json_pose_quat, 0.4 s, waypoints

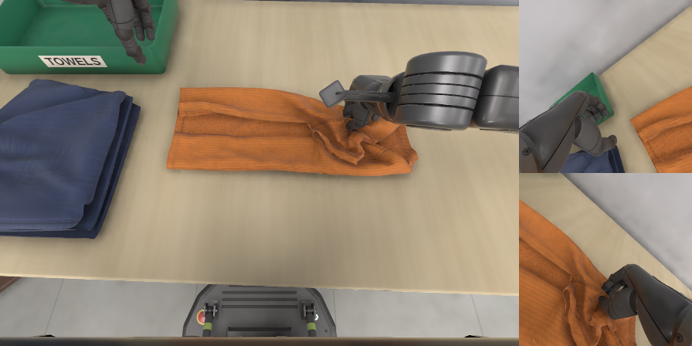R 445 -175 30, 0 0 -100, 100 -4 0, 0, tips 17 43 122, 21 60 126, 4 57 125, -13 54 122, -28 56 110. L 511 187 151, 0 0 -100, -100 -2 0, 39, tips 15 -20 124, 21 -74 125, 4 -74 125, -13 -75 122, -27 -76 110. Base. Head 0 54. Camera 150 0 432, 43 0 -90, 0 -100 0
{"right": {"position": [0.445, -0.175, 0.030], "rotation": [0.000, 0.721, 0.693, 0.000], "gripper": 0.000, "thumb": [0.017, 0.043, 0.122], "index": [0.021, 0.060, 0.126], "middle": [0.004, 0.057, 0.125], "ring": [-0.013, 0.054, 0.122], "little": [-0.028, 0.056, 0.110]}, "left": {"position": [0.511, 0.187, 0.151], "rotation": [0.000, -0.715, 0.699, 0.001], "gripper": 0.039, "thumb": [0.015, -0.020, 0.124], "index": [0.021, -0.074, 0.125], "middle": [0.004, -0.074, 0.125], "ring": [-0.013, -0.075, 0.122], "little": [-0.027, -0.076, 0.110]}, "base": [0.000, 0.000, 0.000], "head": [0.001, 0.951]}

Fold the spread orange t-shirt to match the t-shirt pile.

{"right": {"position": [0.452, -0.176, 0.049], "thumb": [0.018, 0.066, 0.111], "index": [0.020, 0.042, 0.118], "middle": [0.005, 0.049, 0.122], "ring": [-0.013, 0.053, 0.122], "little": [-0.028, 0.055, 0.110]}, "left": {"ring": [-0.013, -0.074, 0.122]}, "head": [0.001, 0.948]}
